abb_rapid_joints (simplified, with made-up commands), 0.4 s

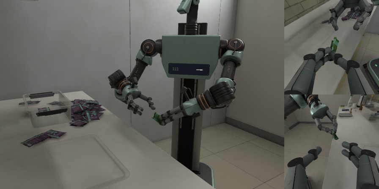R joints 9 25 119 70 -70 55, 539 -149 169, 52 74 -42, 82 -57 0, 52, tips 0 -35 146, 12 34 146, -12 34 146. L joints 43 -11 69 51 -98 2, 607 -56 154, -2 -86 -51, -94 19 -28, 0, tips 0 4 146, 12 -9 150, -12 -9 149. Torso joints 596. Camera 1432 64 477, -94 -24 -26, -25 97 0
T_ROB_R: MoveAbsJ [8.8,25.5,118.6,69.5,-70.5,54.9], v10, fine, tool0;
T_ROB_R: g_MoveTo 52.0;
T_ROB_R: Set_thumb [0.0,-34.9,145.5];
T_ROB_R: Set_index [11.5,34.2,146.3];
T_ROB_R: Set_middle [-11.5,34.2,146.3];
T_ROB_L: MoveAbsJ [42.9,-11.5,68.7,51.0,-98.4,1.7], v10, fine, tool0;
T_ROB_L: g_MoveTo 0.0;
T_ROB_L: Set_thumb [0.0,3.9,146.0];
T_ROB_L: Set_index [11.5,-9.0,149.9];
T_ROB_L: Set_middle [-11.5,-9.4,148.6];
Set_torso [595.9];

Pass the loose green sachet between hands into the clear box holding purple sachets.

T_ROB_R: MoveAbsJ [8.7,25.5,118.6,69.6,-70.4,54.9], v10, fine, tool0;
T_ROB_R: g_MoveTo 52.4;
T_ROB_R: Set_thumb [0.0,-34.6,145.5];
T_ROB_R: Set_index [11.5,34.3,146.2];
T_ROB_R: Set_middle [-11.5,34.3,146.2];
T_ROB_L: MoveAbsJ [43.2,-11.5,68.3,51.0,-98.2,1.5], v10, fine, tool0;
T_ROB_L: Set_thumb [0.0,-2.2,143.7];
T_ROB_L: Set_index [11.5,2.1,145.6];
T_ROB_L: Set_middle [-11.5,-1.3,145.4];
